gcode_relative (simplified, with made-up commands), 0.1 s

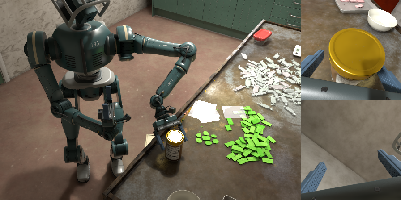R 432 87 305, 0 0 100, -98 18 0, 110. L 534 367 80, 80 25 -55, 30 -96 0, 109. Camera 1391 68 1060, -76 16 -63, 19 98 2

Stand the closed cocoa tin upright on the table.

T2 G91 G1 X-14.6 Y-4.5 Z12.1 A0.0 B0.0 C0.0 S110.0
